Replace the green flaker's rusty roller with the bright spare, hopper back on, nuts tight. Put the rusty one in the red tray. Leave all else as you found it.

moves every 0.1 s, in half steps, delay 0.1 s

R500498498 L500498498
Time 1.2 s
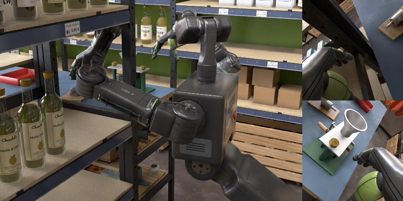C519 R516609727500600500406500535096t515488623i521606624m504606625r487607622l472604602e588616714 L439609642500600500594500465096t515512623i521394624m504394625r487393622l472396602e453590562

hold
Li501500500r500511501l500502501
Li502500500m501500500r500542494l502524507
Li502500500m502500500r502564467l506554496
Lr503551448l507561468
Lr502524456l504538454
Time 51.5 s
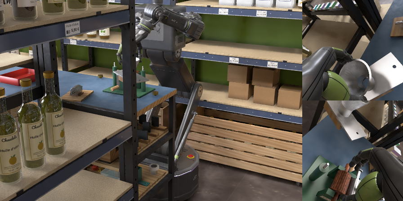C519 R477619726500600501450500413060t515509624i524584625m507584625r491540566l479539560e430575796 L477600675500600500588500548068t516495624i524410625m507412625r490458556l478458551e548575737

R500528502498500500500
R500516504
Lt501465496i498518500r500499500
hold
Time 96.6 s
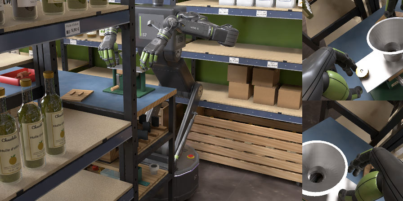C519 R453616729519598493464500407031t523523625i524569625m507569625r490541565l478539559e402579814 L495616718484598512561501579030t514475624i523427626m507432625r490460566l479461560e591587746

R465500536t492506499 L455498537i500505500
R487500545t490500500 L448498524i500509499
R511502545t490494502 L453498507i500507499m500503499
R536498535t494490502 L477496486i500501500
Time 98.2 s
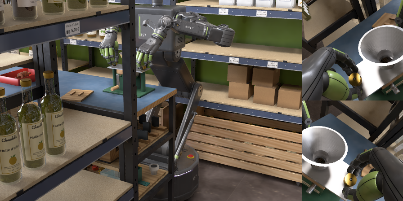C519 R455616739519598493464500407029t515525624i524569625m507569625r490541565l479539559e399578818 L489616719484598512562500579029t515475624i524431625m506432625r490460566l479461560e586587744

hold
R498500502
R498500502 L498498504
R498500502 L498498504
hold
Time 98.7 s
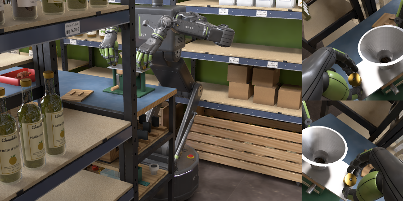C519 R455616738519598493464500407030t515525624i524569625m507569625r490541565l479539559e399578818 L489617719484598512562500579029t515476624i524431625m506432625r490460566l479461560e586587744

hold
hold
R495496518 L501496486
R488496527 L508496476
R475498510 L521496489
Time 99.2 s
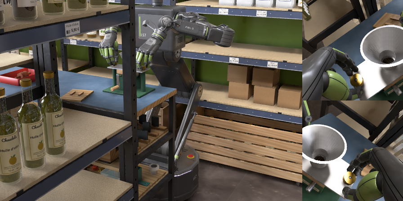C519 R454616741519598492464500407032t515525624i525573626m507569625r490541565l479539559e397578820 L490617716484598512562500579032t515478625i524431625m506432625r490460566l479461560e586588744

R469500490 L533496508500500500500t499497499
R483498479i499494499 L520496523t500498500
R508496478i500499500 L500498530t500499500
R531496482 L476500532
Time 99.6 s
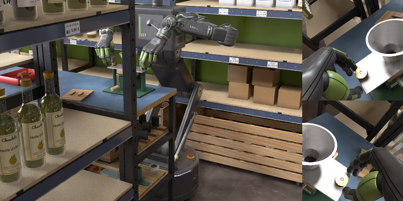C519 R451616738519598493464500407029t515525624i524568625m507569625r490541565l479539559e397579820 L494616718484598512561500579031t515475624i523427626m506432625r490460566l479461560e591587746

R543496491500500500500e526490472 L458500533i500507499
R548498507500494500500t507504500 L453498519500492500500i500510499
R543498521498486500500t511506500 L456498501500484500500
R505498520500482500500t504503500 L477498482500478500500i500501500m500504499
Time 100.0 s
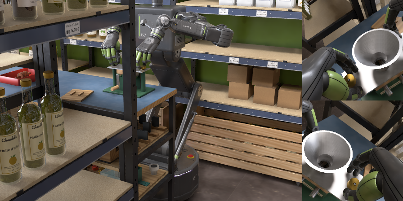C519 R460616738518598494469500405030t515524624i524568625m507569625r490541565l479539559e401578815 L485616721483598511556500583028t515475624i523433625m506431625r490460566l479461560e582588742

R469498510500482498500t500501500 L500498474500476500500i500498500m500501500
R466498504500482498500t499500500 L526498478500476500500
R484498503500482500500m499498500 L543498485500476500500m500499500
R500496500500482500500 L550498502498476500500
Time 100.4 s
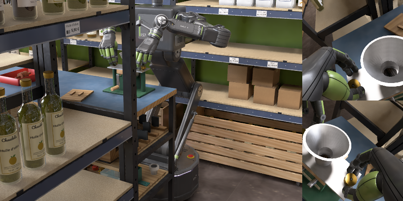C519 R455616739520598497482500402029t516525624i524568625m507569625r490541565l479539559e397579820 L489616717482598509541500591033t519479625i524431625m506432625r490460566l479461560e583588743

R504498500500482500500 L545498519498476500500t495495499
R502500500500482500500 L518498531500478500500e500492500
R498498502498482500500e496502504 L488498531500478500500t500499500e473492488
R496498504498482500500 L462498523500478498500
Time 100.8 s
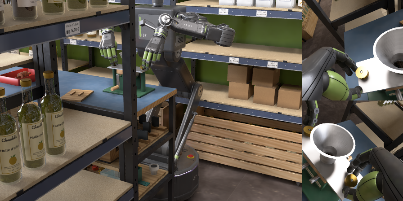C519 R456616738520598499496500400029t515525624i524569625m506569625r490541565l479539559e396580821 L494616720480598504524501597031t514475624i523427626m506431625r490460566l479461560e585587743

R496496504500482500500 L447498514500478498500i501505500
R498500504500482498500 L450498496500478500500i501508499
R500498502500482498500 L465498482502480500500i500506499m501504500
R500498502500482500500 L501498488500478500500i500501500
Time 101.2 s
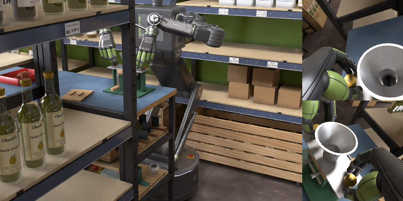C519 R455616738520598502509500400029t515525624i524569625m506569625r490541565l479539559e396581821 L485616719480598502507500600028t515475624i524433625m506430625r490460566l479461560e572587739

R502496502500482500500 L532498502500478500500i500499500m500501500
R504496502500488500500 L531498508500486500500
R502498502
hold
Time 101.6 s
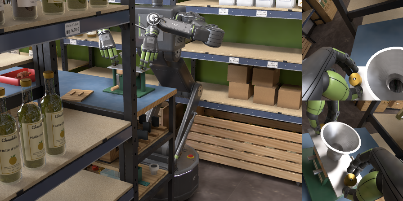C519 R455616739520598504518500402029t515525624i524569625m506569625r490541565l479539559e396582821 L490616719480598499496500600028t515475624i524432625m506431625r490460566l479461560e573587739

hold
Rt500504500i500495500m500495500 L496498502t500495500i500504500m500505500
R498500504500502500500 L496498502
Rt500504500i500495500m500495500 L498498502500502500500t500495500i500504500m500505500
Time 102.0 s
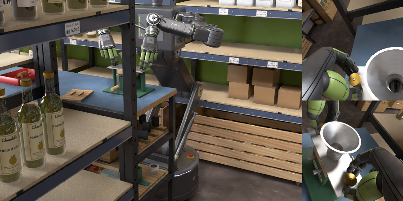C519 R455616738520598504517500401024t516528624i524566626m506567626r490541565l479539559e396582821 L489617719480598500497500600023t515472625i524435625m506434626r490460566l479461560e573587739

R500500504500504500500t499504500i500499500m500501500 L498498504500504500500t500501500i500504500m500499500
R500498504500514500500t500506499i499496499m500496499 L500498504500514500500t501487497i499504499m500506498r500500499l500500499
R500498506500524500500t502519494i498490497m500490496r500500498l500500498 L500498502500526500500t503474491i498510497m499512495r500500497l501500497
R500498504500530500500t504530487i497483494m500483492r500500497l501500497 L500496502500532500500t504466485i497515494m499518492
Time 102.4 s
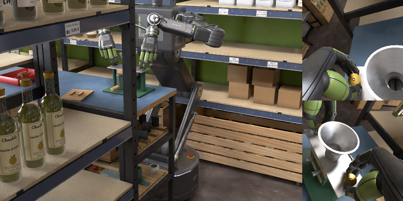C519 R455616739520598502508500400021t514530624i524565626m506566626r490541565l478539559e396581821 L489617719480598502507500600019t516470624i524437625m506435625r490460565l479461558e575587740

R500498504500534500500t505532486i497482493m499482492 L500496500498532500500t501474490i498511496m500513494r500500497l501499497
R498498504498534500500t506532486i497481493m499481492r500500497l501501497e507484492 L498496500498532502500i498512496r500500497l501500497
R498498504498534502500r500500497 L498496500500534502500t499472488i498513495m500514494l500500498
R498498504500534502500t510531487l500500498 L498496502500534500500t499469486i498514495m499515494r500500497l500500498
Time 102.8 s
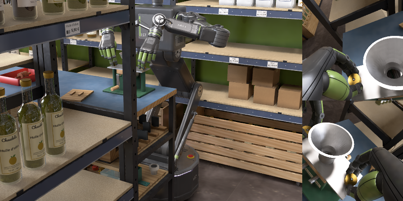C519 R455616739520598496483500401018t510532623i524563625m507566626r490541561l479540555e397579820 L489617719481598506531500595018t518469624i523437625m506436625r490460561l479461555e581588742

R496498504500534500500r500500497l500500498 L498496502500534500500t499470487m499514494r500500497l500500498
R496498504500534500500t512529488i497484494l500500498 L498496500500534500500t498471487i499513495l500499498
R498498504500534500500t509528489i497484495m498483493r500501497l500501498 L498496500500532500500
R500496504500526500500t507526490i497485495m499486494l500501498 L498496500500524500500t499472488i499512496m500513494r500499498l500499499
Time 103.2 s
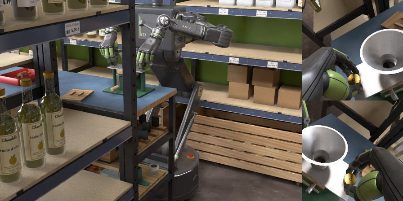C519 R455616739518598492459500409019t515531624i524564625m506564625r490541558l479540553e399578817 L489617719484598511554500584017t516470624i524438624m505436625r490460558l479460553e585588743

R500496504500516500500t505525490i497485495m499487494 L500496500500516502500
R500498504500512500500t505523492i497486495m500488495r499501499l500501499 L500496500500512502500e506492502
R500498504500510500500t505522492m499489495 L498496502500510500500t499471488i498510496r499498499l500499499
R500496504500510500500t505521493r499501499 L498496502500510500500
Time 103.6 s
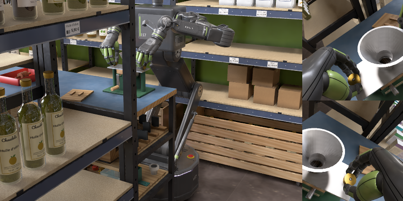C519 R455616739517598490451500413019t515530624i524564626m506564625r490542557l478541551e401577816 L489617719484598512562500579017t516470624i524438624m505436625r490459557l478459552e586588744

R500496504500514500500i498487496r500501499 L498496500500512500500t498472489m500513495l500499499
R500498504500522500500e511492489 L498496500500520500500
R500498504500528500500t506523491i497486495 L498496500500528500500t498471488r500499499
R500496504500532500500 L498496500500532500500
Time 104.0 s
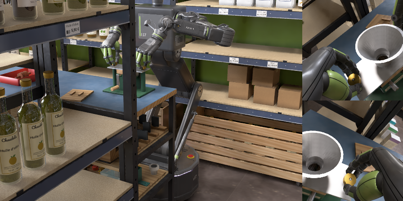C519 R455616739516598488438500422019t515530624i525564626m505564625r490543556l478542551e403576813 L489617719487598515573499568017t516470624i524438624m505436625r490458556l478458551e586587744

R500496504500534500500t506525491i497485495m500488495 L498496500500534500500
R500496504500536500500t507528489i497483494m500486494 L498496500500534500500
R500496504500534500500t507529488i497482494m500485494 L496496500500532502500
R498496504500524500500i497483494e517492487 L496496502500524502500
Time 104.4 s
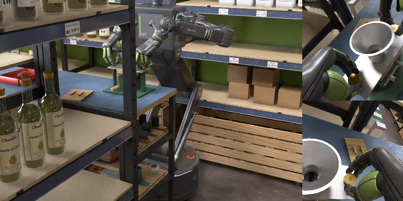C519 R455616739512598484421500439018t514531624i524564626m505564625r490543556l478542551e409576809 L489617719490598518587500549018t516470624i524438624m505437625r490457555l478458551e585588744

R498496504500516500500t508528489m500486494 L498496502498516500500
R498498506500514500500t509526490i497485495 L496494502498512500500t496472488m500512495
R498498506500514500500t510525491m500487494 L496494502500512500500
R498498504500512500500t510523491i497486495 L498496502500512500500
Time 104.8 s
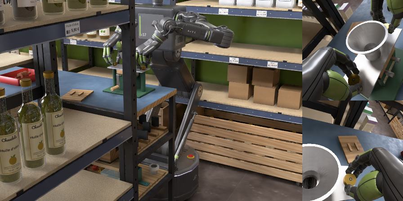C519 R455616739511598483415500448019t513531624i525563626m506565626r490543556l478542551e411575807 L489617719492598518592500540018t517470624i524438624m505437625r490457555l478458551e584589743

R498498504500510500500t510522492i497487495m500488495 L498496502500512500500
R498496506500508500500t510521493i497488496
Lt496471488
Rt509522492
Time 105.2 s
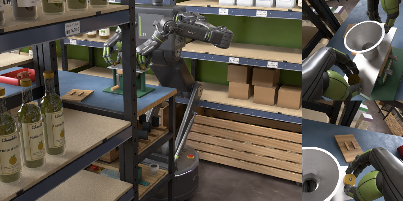C519 R455616739510598482412500452019t516530624i525563626m506565626r490543556l478542551e412575806 L489617719493598519594500535018t517470624i524438624m505437625r490457555l478458551e584589743

hold
R500498504t503521493i497487496 L500498504
Lt495470487
hold
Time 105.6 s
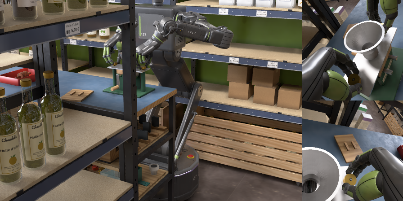C519 R455616738509598482412500452018t519531624i524563626m506564626r490543556l478542551e412575806 L489617719493598518594500535018t516470624i524438624m505436625r490457555l478458551e584589743

hold
Rt502518494i498490496m499490496 Lt496475490i498509497m500511495
R498498506t501508498i499496499m500496499 L498496502t498489497i499504499m500505498
Rt500499500i500501500m500501500e500486502 L496496500t500501500i500499500m500499500
Rt500497500i500503500m500503500 Lt500503500i501497500m500497500
